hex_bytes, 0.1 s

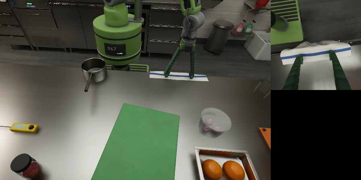R 275 595 721, 0 100 0, 100 0 -7, 128. Camera 611, 1 71 70, 100 -2 0

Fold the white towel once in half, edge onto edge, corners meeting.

80080080080080080015A
